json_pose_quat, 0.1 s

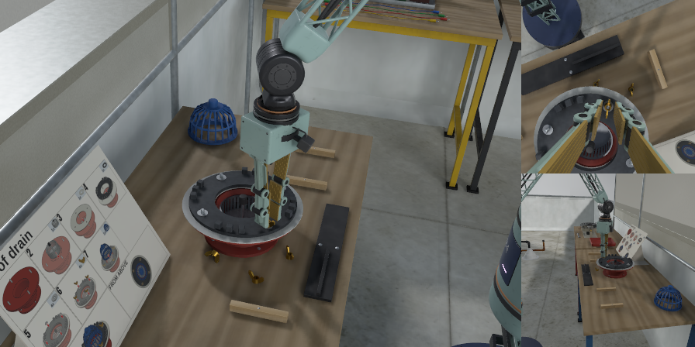R 703 227 133, 0 0 -100, 49 87 0, 26. Base. Camera 517 1266 931, 16 -82 -55, -97 -23 5
{"arm": {"position": [0.703, 0.227, 0.133], "rotation": [0.000, 0.255, 0.967, 0.001], "gripper": 0.026}, "base": [0.000, 0.000, 0.000]}

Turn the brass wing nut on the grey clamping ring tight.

{"arm": {"position": [0.704, 0.227, 0.133], "rotation": [0.001, 0.255, 0.967, 0.001], "gripper": 0.000}}
